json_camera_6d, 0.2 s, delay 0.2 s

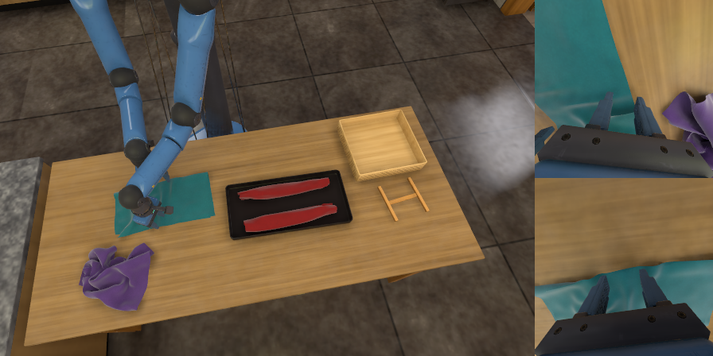R -428 7 1215, 2 44 90, 97 -23 9, 54. L -409 157 1136, 2 44 90, -29 86 -41, 39. Base. Camera 1121, -2 -44 -90
{"right": {"position": [-0.428, 0.007, 1.215], "rotation": [-0.243, -0.868, 0.432, 0.970, -0.227, 0.091], "gripper": 0.054}, "left": {"position": [-0.409, 0.157, 1.136], "rotation": [0.957, 0.250, -0.147, -0.289, 0.864, -0.412], "gripper": 0.039}, "base": [0.000, 0.000, 0.000]}

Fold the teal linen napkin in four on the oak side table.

{"right": {"position": [-0.428, 0.007, 1.219], "rotation": [-0.255, -0.865, 0.431, 0.967, -0.237, 0.096], "gripper": 0.054}, "left": {"position": [-0.411, 0.159, 1.141], "rotation": [1.000, -0.007, -0.021, -0.003, 0.904, -0.428], "gripper": 0.039}, "base": [0.000, 0.000, -0.001]}
